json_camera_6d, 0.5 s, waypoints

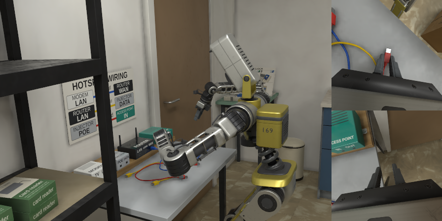R 192 44 2057, -35 83 43, 50 -23 84, 31. L 71 301 1570, 44 88 19, -4 23 -97, 15. Base. Camera 1476, -5 -97 -23
{"right": {"position": [0.192, 0.044, 2.057], "rotation": [-0.795, -0.505, 0.335, 0.496, -0.226, 0.838], "gripper": 0.031}, "left": {"position": [0.071, 0.301, 1.570], "rotation": [0.896, -0.422, -0.138, -0.039, 0.235, -0.971], "gripper": 0.015}, "base": [0.000, 0.000, 0.000]}

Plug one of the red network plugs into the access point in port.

{"right": {"position": [0.192, 0.044, 2.056], "rotation": [-0.795, -0.505, 0.335, 0.496, -0.226, 0.838], "gripper": 0.031}, "left": {"position": [0.069, 0.262, 1.570], "rotation": [0.894, -0.447, -0.025, 0.087, 0.228, -0.970], "gripper": 0.000}, "base": [0.000, 0.000, 0.000]}
